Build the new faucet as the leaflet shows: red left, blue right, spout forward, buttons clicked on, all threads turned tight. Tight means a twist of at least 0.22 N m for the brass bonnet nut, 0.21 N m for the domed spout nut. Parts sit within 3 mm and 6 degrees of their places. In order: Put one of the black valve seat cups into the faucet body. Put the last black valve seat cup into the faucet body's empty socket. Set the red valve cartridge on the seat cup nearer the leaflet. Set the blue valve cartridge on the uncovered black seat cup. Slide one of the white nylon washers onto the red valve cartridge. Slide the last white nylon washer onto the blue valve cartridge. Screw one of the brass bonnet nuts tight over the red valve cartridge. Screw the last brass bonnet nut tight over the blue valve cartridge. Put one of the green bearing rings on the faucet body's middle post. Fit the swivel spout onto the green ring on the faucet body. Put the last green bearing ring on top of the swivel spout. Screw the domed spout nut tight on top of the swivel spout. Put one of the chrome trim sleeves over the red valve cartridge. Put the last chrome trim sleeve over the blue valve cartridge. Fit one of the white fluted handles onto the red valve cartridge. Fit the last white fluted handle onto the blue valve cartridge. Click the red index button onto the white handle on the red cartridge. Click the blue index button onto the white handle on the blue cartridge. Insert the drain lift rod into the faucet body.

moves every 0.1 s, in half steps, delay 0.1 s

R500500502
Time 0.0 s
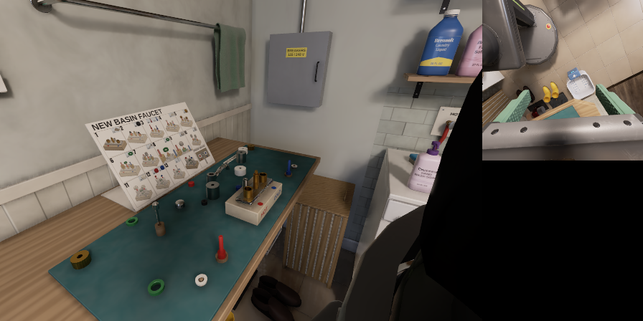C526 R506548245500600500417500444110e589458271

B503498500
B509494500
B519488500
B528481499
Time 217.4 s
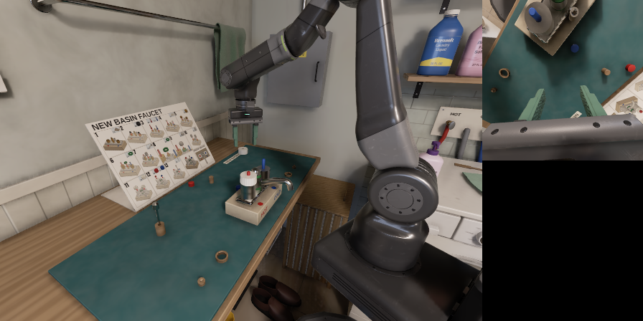C526 R501575440500600499403500476058e550468379

R500516600
R500518600
R498520600
R499522598
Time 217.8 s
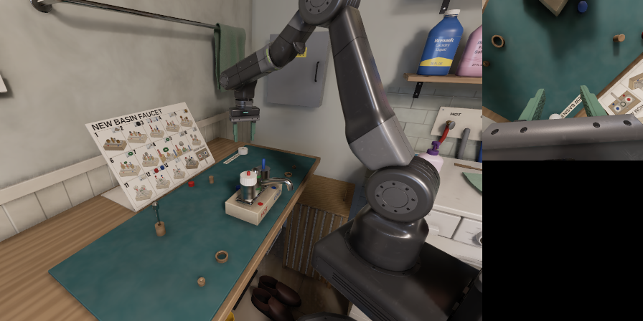C526 R500579463500600499403500476058e544477394

R499524598
R499526598
R499530596
R499534592
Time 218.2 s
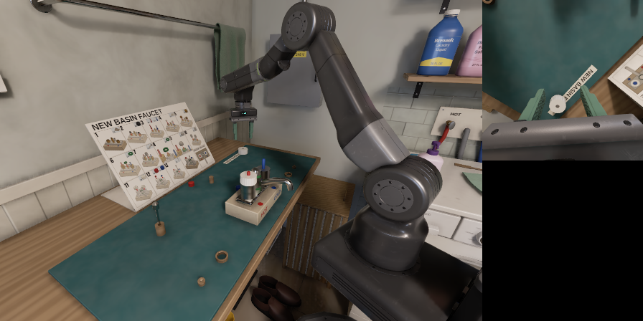C526 R500586485500600499403500476058e538489409

R500542584
R499546574
R499544550
R501538528
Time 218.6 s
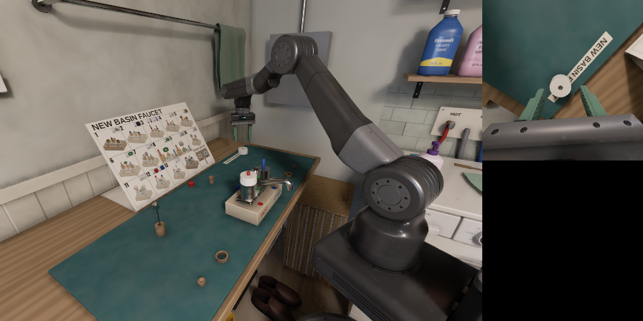C526 R499594500500600499403500476058e536501420

R501520510
R500506500
hold
R500498498
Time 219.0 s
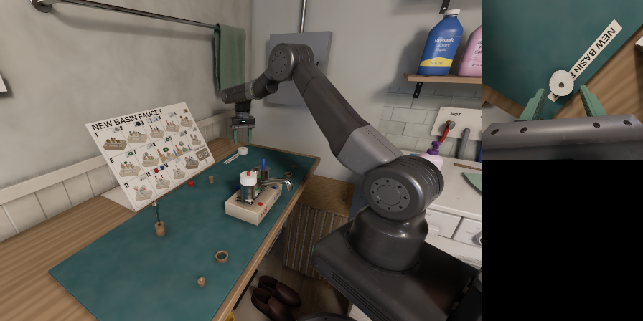C526 R499598502500600500403500476058e534505423

R500500498
R502514496
R505528494
R504534496
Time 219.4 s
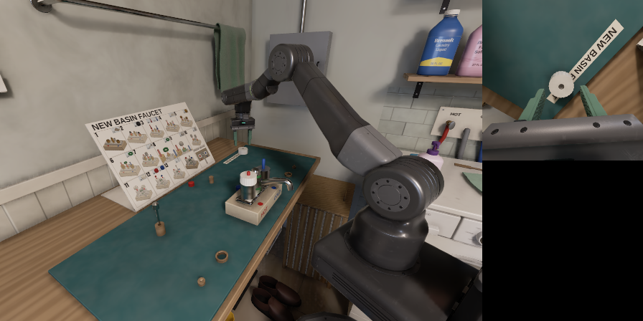C526 R500602502500600500403500476058e534506424

R502534498
R502530498
R502522498
R502512498
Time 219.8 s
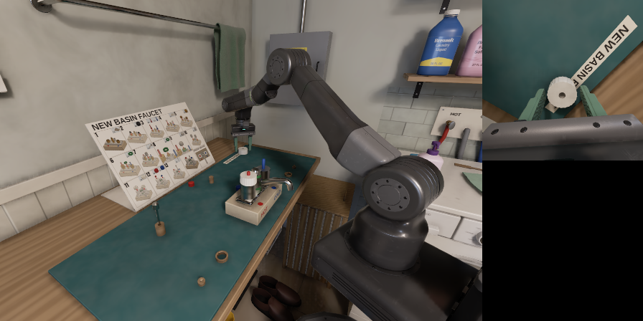C526 R500608502500600500403500476058e533509425

hold
hold
R500496498500500500460
R500498498500500500460
R500498498500500500460
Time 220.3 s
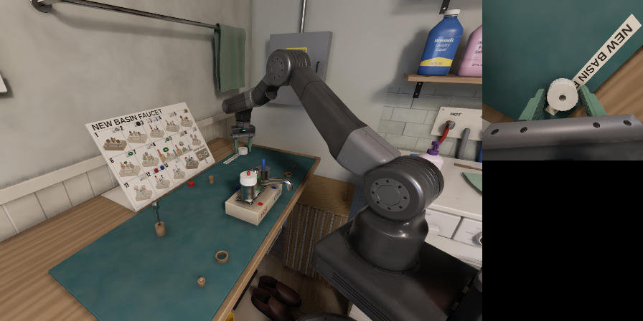C526 R500609502500600500403500476058e533509425

hold
R500498498500500500490
R502498498500500500490
R502498498500500500490
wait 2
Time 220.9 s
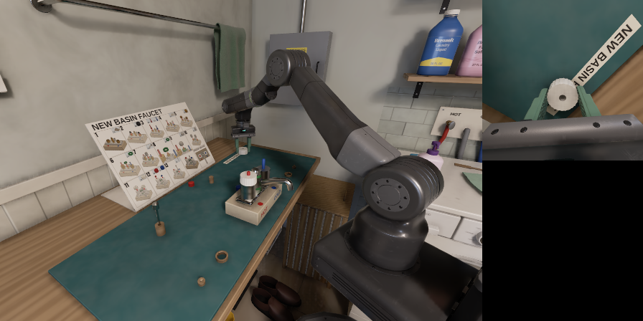C526 R500609502500600500403500476047e533509425

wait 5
R500496496
hold
hold
hold
R502478496
R503456488
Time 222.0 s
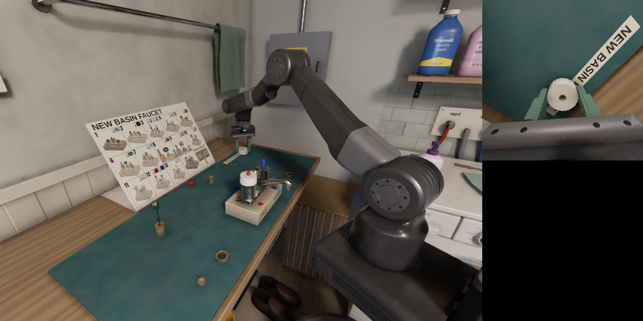C526 R500609501500600500403500476047e533508425

R507438469
R509430447
R511432429
R514440417
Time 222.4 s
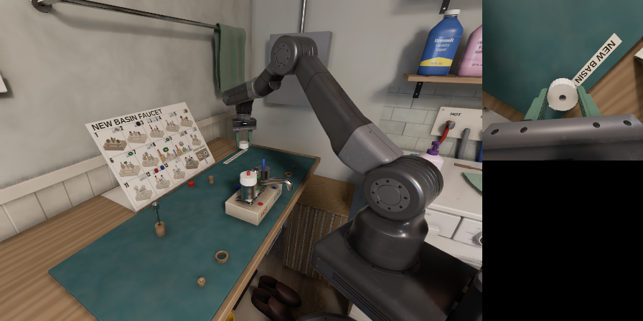C526 R501595493500600500403500476047e537495415

R517448409
R515452407
R517456405
R517460403
